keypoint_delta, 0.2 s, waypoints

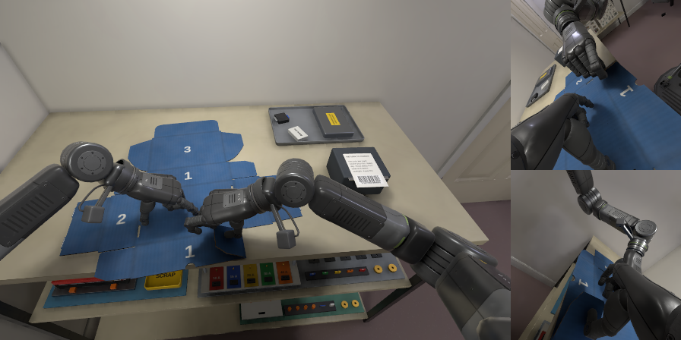R -83 491 267, -32 95 -2, -95 -32 -5, 30, tips 15 16 107, 16 77 108, 6 44 75, -10 40 66, -22 39 59. L -187 514 326, 0 100 1, -98 0 -21, 74, tips 15 14 122, 16 -106 123, 6 -44 74, -10 -40 67, -21 -39 59. Base. Head -13 42. Camera 526, 1 73 69, 100 -2 0

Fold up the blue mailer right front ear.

R480511498518501499524512500t500499500i500500500m500500500r500500500l500500500 L501511499515499501485500494t503494501i500515504m500500500r500500500l500500500 B501500500 E499500
